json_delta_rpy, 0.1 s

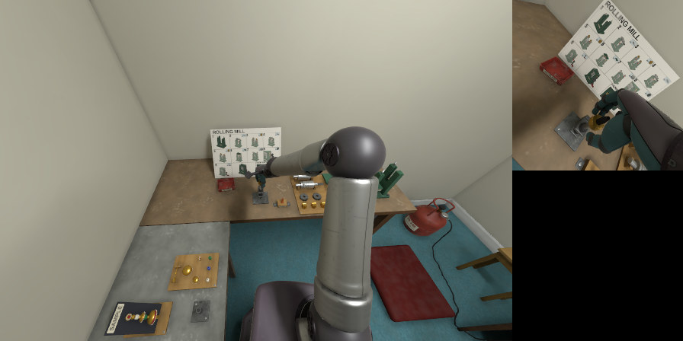R 582 211 954, -1 0 -100, 90 43 -1, 34, tips 15 22 124, 24 71 125, 6 71 126, -10 40 66, -21 39 60. Base. Camera 23 165 1612, 70 9 -71, 13 -99 0

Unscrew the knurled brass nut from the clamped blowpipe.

{"arm": {"position": {"x": 0.4, "y": 0.2, "z": 0.2}, "rotation": {"roll": -0.3, "pitch": -0.1, "yaw": -8.2}}}
